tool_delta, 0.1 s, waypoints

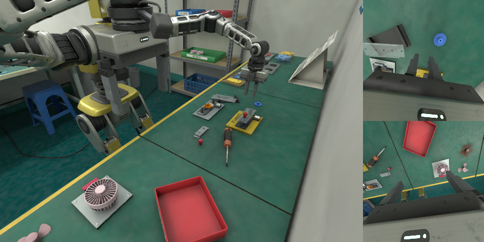R -79 171 343, 0 100 0, -61 0 -79, 110. L 325 416 840, -1 100 0, 81 1 -58, 25. Base. Camera 485, -1 56 83, 100 1 0

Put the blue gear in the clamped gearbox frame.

L539538514499500501500 B500500500
